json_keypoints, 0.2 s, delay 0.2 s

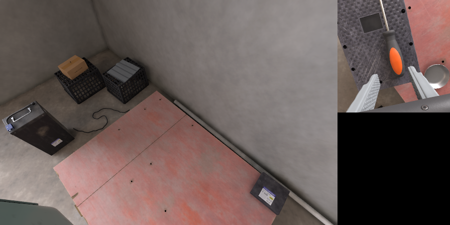R 329 -357 280, 0 1 -100, -19 98 1, 55. Base. Head 77 57. Camera 235 68 1311, 12 53 -84, 98 -22 0
{"arm": {"points": [329.3, -357.5, 399.5, 336.1, -393.6, 279.2, 321.5, -319.6, 279.8]}, "base": [0.0, 0.0, 0.000], "head": [1.348, 1.001]}

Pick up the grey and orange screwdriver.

{"arm": {"points": [325.4, -348.5, 380.5, 333.0, -385.6, 260.6, 317.8, -311.6, 260.5]}, "base": [0.0, -0.3, 0.000], "head": [1.347, 1.001]}
